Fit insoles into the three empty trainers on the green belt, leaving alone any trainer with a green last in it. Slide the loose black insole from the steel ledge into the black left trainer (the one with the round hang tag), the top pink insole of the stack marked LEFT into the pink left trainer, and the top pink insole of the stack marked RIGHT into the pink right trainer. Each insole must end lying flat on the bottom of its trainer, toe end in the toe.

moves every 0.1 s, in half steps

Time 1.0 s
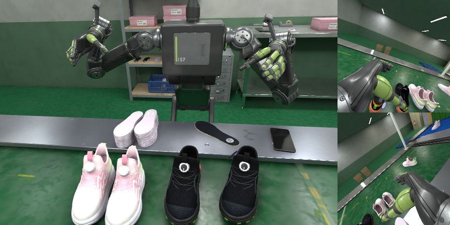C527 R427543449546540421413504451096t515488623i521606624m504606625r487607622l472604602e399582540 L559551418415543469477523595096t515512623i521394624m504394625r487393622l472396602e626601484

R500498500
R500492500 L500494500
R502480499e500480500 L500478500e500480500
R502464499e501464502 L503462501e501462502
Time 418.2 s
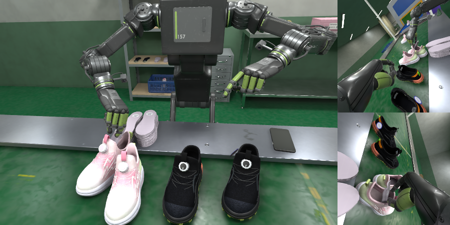C527 R450596405476592469579500439009t515528624i516560626m506544574r490540566l478540559e410563500 L550570405470594484584534543000t533422595i529390622m505460564r490462559l478462554e641543473

Rt500504500i501495500
Rt500504500i501494500
Rt500504500i501494500
Rt500504500
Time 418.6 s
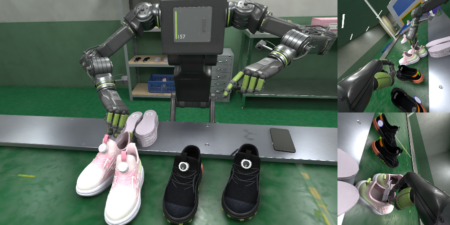C527 R449597404475591468579500439001t515533624i517554626m506544574r490540566l478540559e410563501 L550570405470594484584534543000t533422595i529390622m505460564r490462559l478462554e641543473

Rt500504500i500497499
R501498502t500504500
R500500500498500501500t500504500
R500502500t500504500
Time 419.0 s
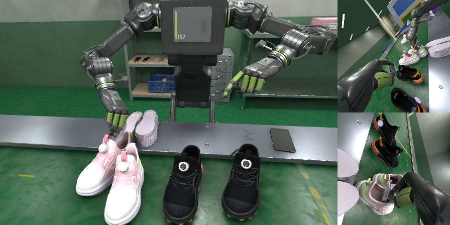C527 R450597404475591468579500439000t515537624i517551625m506544574r490540566l478540559e410563500 L550570405470594484584534543000t533422595i529390622m505460564r490462559l478462554e641543473

R501504502498500501500t500505500
R501502502t499505500i500499500
R500502500498500501500t500507498i501493498r500500499
Rt502517493i504481493m500500497r500500497l500500498
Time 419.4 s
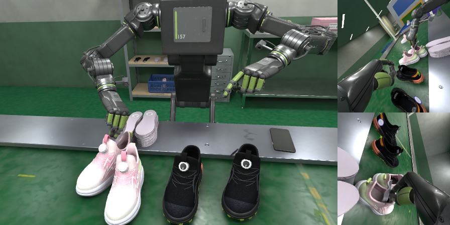C527 R450598404474591467579500439000t515541625i516552626m506544574r490540566l478540559e411564501 L550570405470594484584534543000t533422595i529390622m505460564r490462559l478462554e641543473

Rt503526488i505473487
R501498502t502519492i504480491m500500497r500500497l501500497
Rt502516494i503485494m500500497r500500497l501501498
Rt504520492i504481491m500500497r500500497l501501498
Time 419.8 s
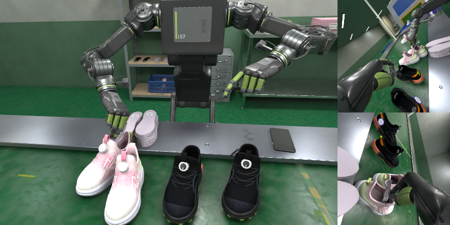C527 R450598404474591467579500439000t514541624i517550625m506544570r490540562l479540556e411564501 L550570405470594484584534543000t533422595i529390622m505460564r490462559l478462554e641543473

R500500504t504525489i505476488m500500497r500500497l500500498
R500502504498500501500t504526488i505475487m500500497r500500497l500500498
R502506503t505530485i506472484m500500497l500500498
R502508503t505527487i506474486m500500497r500501498l500501498
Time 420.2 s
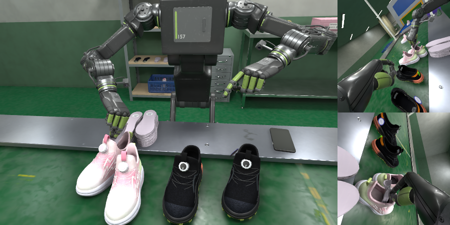C527 R450598404473590466579500439000t513542624i517549625m506544566r490540559l479540554e411564501 L550570405470594484584534543000t533422595i529390622m505460564r490462559l478462554e641543473

R502508503t504519492i504483492m500500497r500501497l500501498
R500510504498500501500t503509496i502492497m500500497l500501498
R502512506t502502498i501499499m500500497r500501498l500501498
R502510506t502502498m500501500r499502500l500500499
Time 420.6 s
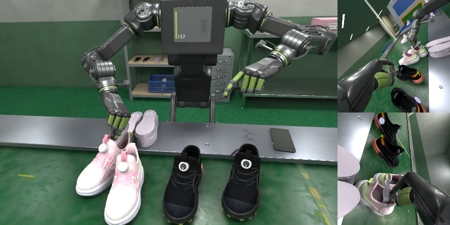C527 R450599404473590465579499438000t513541624i517550625m506544563r491541556l478542551e411565502 L551570405470594484584534543000t533422595i529390622m505460564r490462559l478462554e641543473

R504512507501498502500i501499499m500501502r499501502l500499501
R504510507499498503500t501502499m500500504r500500503l501499503
R505510508m500499504r500500503l501499503
R504508510498500501500r500500502
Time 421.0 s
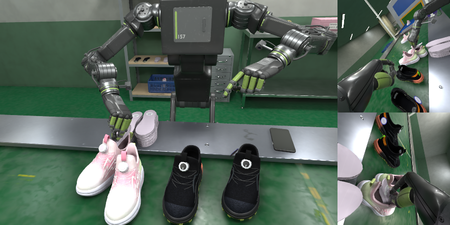C527 R451601405472589464579500439000t514540623i518551625m506544566r490542559l479541553e411565502 L550570405470594484584534543000t533422595i529390622m505460564r490462559l478462554e641543473

R504508510
R503510508t501503499m500500501r500500501l500500501
R500506504498500501500i501497499
R502506506
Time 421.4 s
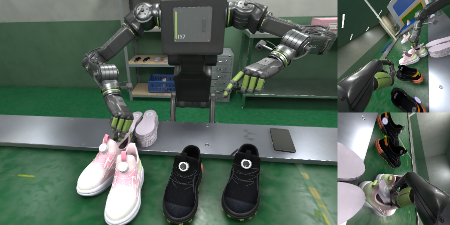C527 R452603406472589463579500439000t514540623i518552625m506544568r490542560l478540555e411566504 L551570405470594484584534543000t533422595i529390622m505460564r490462559l478462554e641543473

R502504506498500501500i500496499
Rt501505499i500493498
Rt501507499i500492498m500500501r500499501l501499501
Rt502507499m500500502
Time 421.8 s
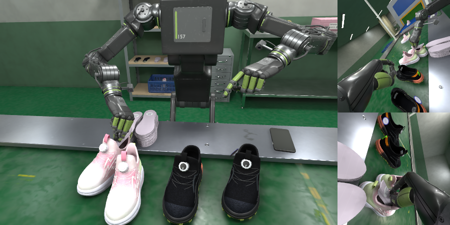C527 R452603406472588462579499439000t513541623i518551625m506544568r490541561l479540555e411566504 L551570405470594484584534543000t533422595i529390622m505460564r490462559l478462554e641543473

hold
R497504499t503508498i501492497r500500501
R496506498t503509497i501491496
R494508499t503511497i501489496m500500499
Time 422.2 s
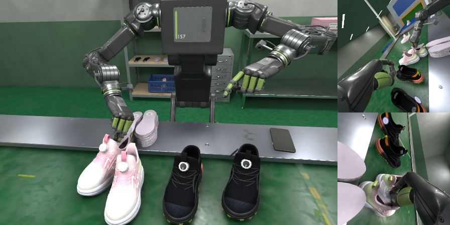C527 R452603406472588462579499439000t513541624i518550625m506544570r490541562l479539556e411567504 L551570405470594484584534543000t533422595i529390622m505460564r490462559l478462554e641543473

R493510497t503508498i500492497
R492512495m501500500
R492512495t504505499i500497499m500500501
R493512497t504503500i499500500m500500503r500500502l500500502
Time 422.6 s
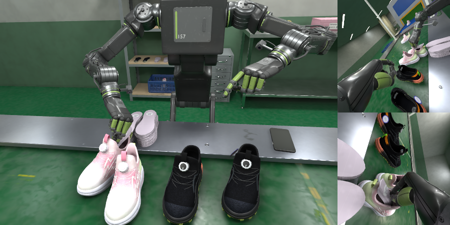C527 R451604405472588462579499439000t511541624i517549625m507544569r490541562l479539556e412567503 L551570405470594484584534543000t533422595i529390622m505460564r490462559l478462554e640543473

R493514497
Rt505508498i501495498m500500502
R498500501500500500500t505511497i502492497m500500499
Rt506516495i503485494r500500498l500500499
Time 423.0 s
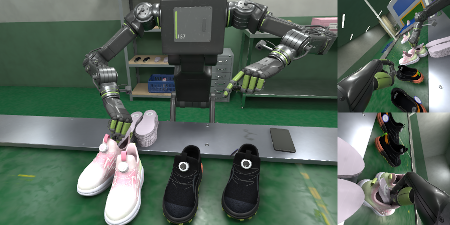C527 R450604404471588462579499439000t511541624i517550625m506544572r490541564l479539558e412567503 L551570405470594484584534543000t533422595i529390622m505460564r490462559l478462554e640543473

Rt504509497i501490496m500500498l500500498
Ri501493498
Rt504502500i500501501m500500501r500500501l501500500
Rm500500502r500500502l500500502
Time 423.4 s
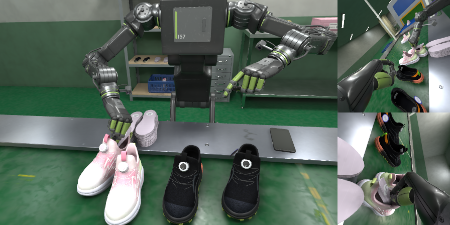C527 R450604404471588462579499439000t511540624i517549625m506544570r490541562l479539556e412567503 L551570405470594484584534543000t533422595i529390622m505460564r490462559l478462554e641543473

R499500503t504507499i500497499m500500503r500499503
R499498503t504515495i502485494m499500500r499500500l500500501
R499492503502500499500t504510497i502489496m500500498r500500499l500500499
R498488501503500498500t504511497i502488496
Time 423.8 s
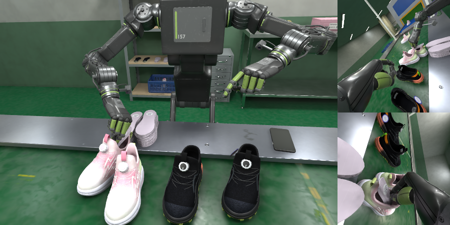C527 R450603404472588462579500439000t512542624i517550625m506544571r490541564l478539558e411566503 L551570405470594484584534543000t533422595i529390622m505460564r490462559l478462554e641543473

R498484501503500498500t504509497i501492497r500500499
R499476503505500497500t504508498i501494498
R503464505510500494500t504502500i500501501m500500502r500500501l501500501
R504456507512500490500m500500503r500500502
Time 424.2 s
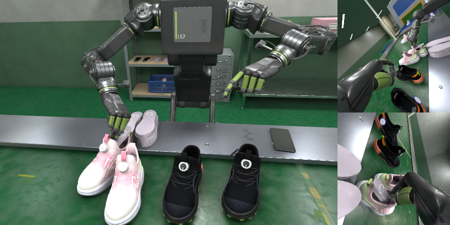C527 R450599405474591467579500439000t512541625i517550625m506543570r490540563l478539557e411564501 L550570405470594484584534543000t533422595i529390622m505460564r490462559l478462554e641543473

R504456507512500490500t504510497i501493498l501500502
R503468505509500492500t503512496i501490496m500500497r500500497l500500498
Rt503506498i501495498m500500497r500500497
R499496503i501496499m500500497
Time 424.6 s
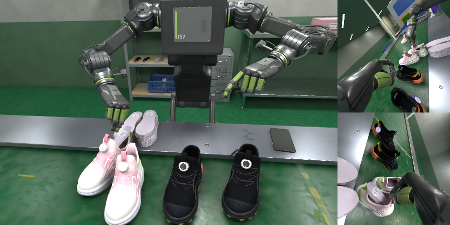C527 R451593406480594473580500439000t512542625i517551625m506544570r490540562l479539556e410561499 L550570405470594484584534543000t533422595i529390622m505460564r490462559l478462554e641543473

Rt503505498i501496499m500500498r500501499l500501499
Rr500501499
Rt503504498e495488496
Ri501496499m500500501e485472495
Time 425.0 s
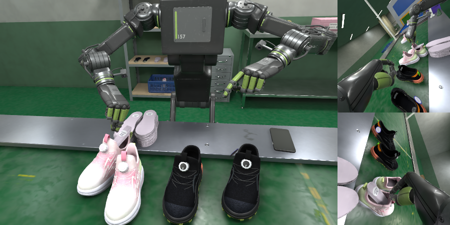C527 R451593406480594473580500439000t513541624i517551626m506544568r490541561l478540555e410560499 L550570405470594484584534543000t533422595i529390622m505460564r490462559l478462554e641543473

R498498501m500500501e480460494
Re480458494
R499498503500500500500t502505499m500500499e481458493
Re484458493
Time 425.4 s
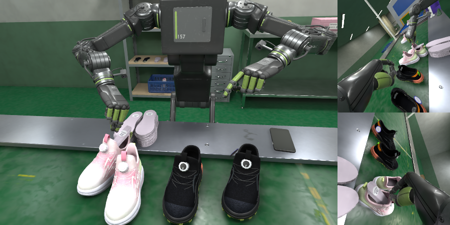C527 R451593406479594473579500439000t513541624i518551626m506544569r490541561l478540555e405551498 L550570405470594484584534543000t533422595i529390622m505460564r490462559l478462554e641543473

Ri500497499e487460491
Rt502505498e490464492
R503496508494506494500t502503499i501500500m500500501e487474506
R507490519487516487500t501495499i499509501m500500503r500500502l500500502
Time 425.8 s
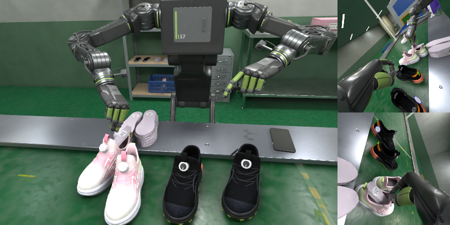C527 R451593406479594473579499439000t513541624i518551625m506543568r490541561l478540555e402544498 L550570405470594484584534543000t533422595i529390622m505460564r490462559l478462554e641543473

R510490527484522482500t501487500i499512500m500500505r500498503l501498503
R511490529482524478500t501485500i499517501m500500505r500498504l500499504
R513488528480524480500t501489500i498513499r500499503
R514488526481524481500i499507499
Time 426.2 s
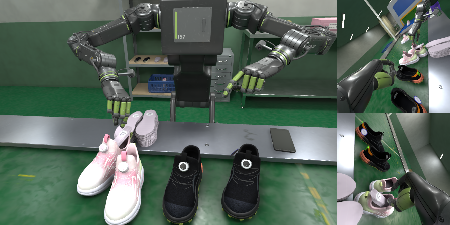C527 R454590411488592462565478427013t514527624i517566626m506543574r490539565l478539559e398546508 L550570405470594484584534543000t533422595i529390622m505460564r490462559l478462554e641543473

R514490526483524480500t501499500i499502499r500501501
R513490528482524478500t500501500i499500500l501500500
R512492526480524480500
R512498523480524480500
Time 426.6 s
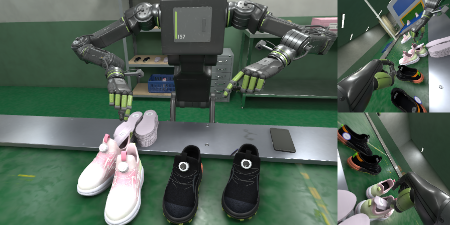C527 R457588416494587451546459421014t515526624i515568626m506543574r490540566l479539559e398552517 L550570405470594484584534543000t533422595i529390622m505460564r490462559l478462554e641543473

R513502520482526478500
R510504520481526481500
R509502518481524481500
R510502520480524480500
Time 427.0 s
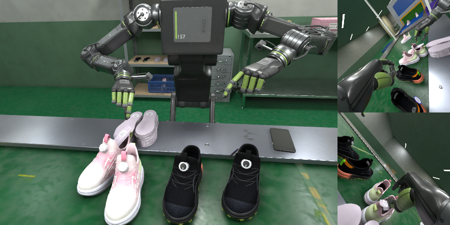C527 R459589420498580441523443421014t515527624i515568626m506543574r490540566l479539559e404565526 L550570405470594484584534543000t533422595i529390622m505460564r490462559l478462554e641543473

R510502520480526480500
R512504519480526480500
R512502519481524481500e564564542
R510504520481524481500e570558543
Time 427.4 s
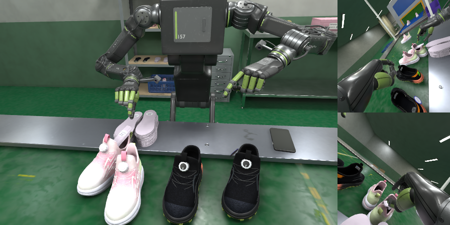C527 R461590423498572430499430428014t515527624i515568626m506543574r490540566l479539559e416579536 L550570405470594484584534543000t533422595i529390622m505460564r490462559l478462554e640543473

R508508516481524481500e576554542
R504514510485522484500
R502520506486520485500
R500520504486518485500
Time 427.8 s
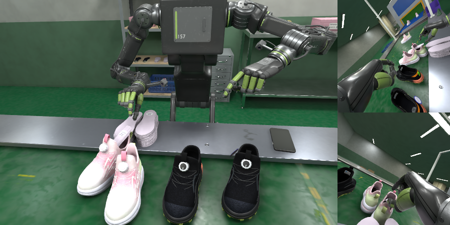C527 R462592425494563423478424439014t515527624i515568626m506543574r490540566l479539559e432590544 L551570405470594484584534543000t533422595i529390622m505460564r490462559l478462554e640543473

R502520506486518485500
R502520506484518486500
R502514506489514490500
hold
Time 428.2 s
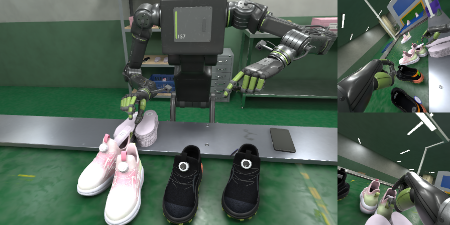C527 R463597426490556418463421450014t515527624i515568626m506543574r490540566l479539559e446595549 L551570405470594484584534543000t533422595i529390622m505460564r490462559l478462554e640543473

hold
hold
hold
R494502494499498498500
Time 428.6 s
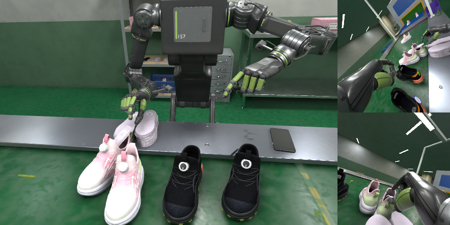C527 R462597426490556418463421451014t515527624i515568626m506543574r490540566l479539559e446595549 L551570405470594484584534543000t533422595i529390622m505460564r490462559l478462554e640543473

R487504487
R483506485500498500500
R485506484500496500500
R486506485
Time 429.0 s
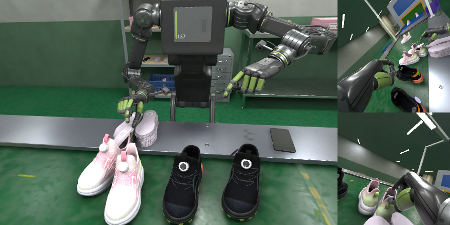C527 R460598422492556418463421450014t515527624i515568626m506543574r490540566l479539559e444595546 L551570405470594484584534543000t533422595i529390622m505460564r490462559l478462554e640543473

R487504487500498500500
R489498490
R494490494
R497490499
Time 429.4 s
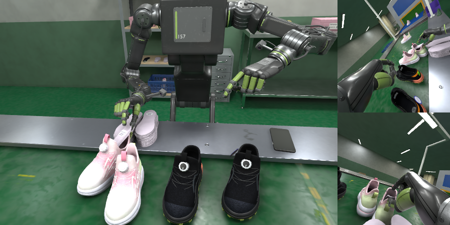C527 R458598420493556418464421450014t515527624i515568626m506543574r490540566l479539559e443595544 L551570405470594484584534543000t533422595i529390622m505460564r490462559l478462554e640543473

hold
hold
Rt500504501i500494500
hold
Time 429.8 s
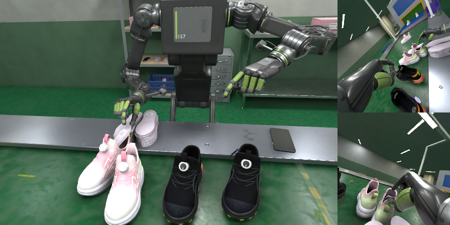C527 R458598420493556418464421450013t515527624i515567626m506543574r490540566l479539559e442595544 L551570405470594484584534543000t533422595i529390622m505460564r490462559l478462554e640543473

Rt500504500i500494500
Rt501506500i501494500
Ri501494500
Rt500505500i501494500
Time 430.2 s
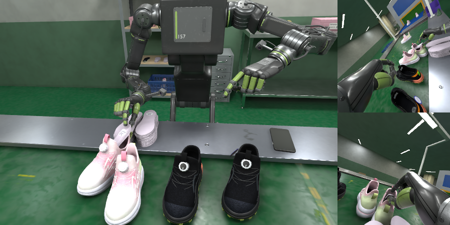C527 R458598420493556418464421450003t515534625i516559626m506543574r490540566l479539559e442595544 L551570405470594484584534543000t533422595i529390622m505460564r490462559l478462554e640543473

Rt500505500i501494500
Rt500505500i501494500
Rt500505500i500496499
Rt500503499i500495499
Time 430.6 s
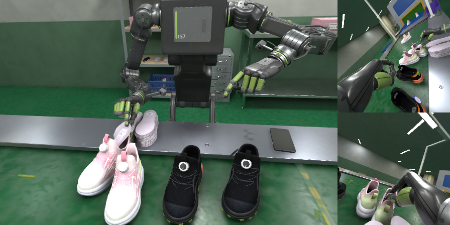C527 R458598420493556418464421450000t515537625i517554626m506543574r490540566l479539559e442595544 L551570405470594484584534543000t533422595i529390622m505460564r490462559l478462554e640543473

Rt500507497i501491497m500500499r500500499l500500499
Rt501510496i502486495m500500497r500500497l500500497
Rt501513495
Rt502515495i502491497m500500497r500500497
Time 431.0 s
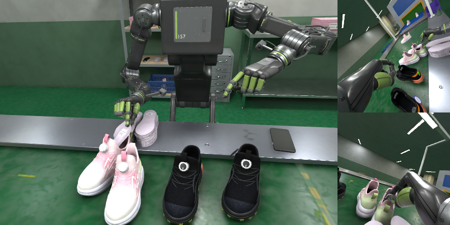C527 R458598420493556418464421450000t515535625i517549625m506543572r490540563l479539557e442595544 L551570405470594484584534543000t533422595i529390622m505460564r490462559l478462554e640543473

R497496499t502514495i501493497m500500497r500500497l501501498
R495496496m500500497l501501498
R494496494m500500497r500500497l501501498
R493496493m500500497r500500497l500500498
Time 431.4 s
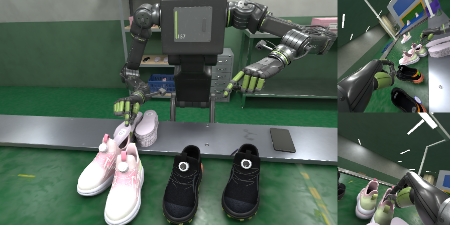C527 R457597419493556417464421450000t515536625i517549625m506544568r491540560l479540555e442595543 L551570405470594484584534543000t533422595i529390622m505460564r490462559l478462554e640543473

R493498493
R493500493m500500497r499501498l500500498
R493498493
R493498493
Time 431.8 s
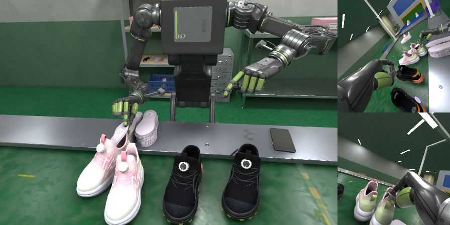C527 R456597417493556417464421450000t515535625i517549625m506544565r490541558l479540552e442595541 L551570405470594484584534543000t533422595i529390622m505460564r490462559l478462554e640543473

R495498496i501494498m500501498r500501499l500501499
hold
hold
Rt502515495r500501499l500501499
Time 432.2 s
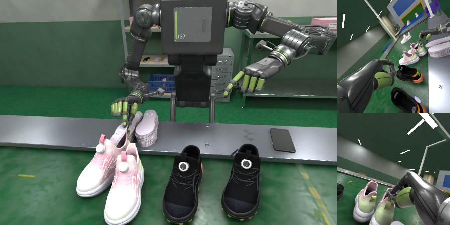C527 R456596417493556417464421450000t515535625i517550625m506545563r490541557l478541552e441594541 L551570405470594484584534543000t533422595i529390622m505460564r490462559l478462554e640543473

L492498503
R500502504 L460504504501500494500
R503502508 L426512506505502490500
R504502510 L409516505507502489500
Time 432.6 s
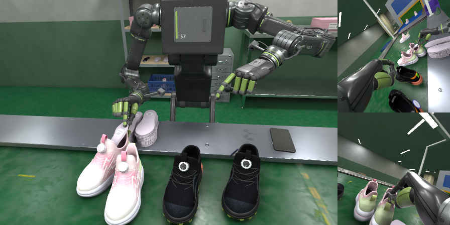C527 R456597418493556418464421450000t515536624i517550625m506545563r490542556l478542551e442595542 L543572406473595486585530543000t533422595i529390622m505460564r490462559l478462554e635545467

R504500510 L409514505506500487500
R504502510 L410514507506500487500
R506500510 L410514507506502487500
L411514509507502489500
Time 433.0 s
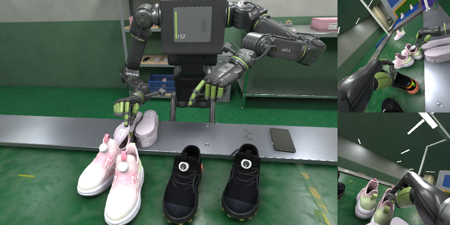C527 R457598419492556418464421450000t515536624i517550625m506545563r490542556l478542551e443595543 L523576406483598491588520543000t533422595i529390622m505460564r490462559l478462554e620548455

R502498506 L411514509505502490500
L419522506504500491500
L426530506502500492500
L432534508503500493500e433506481
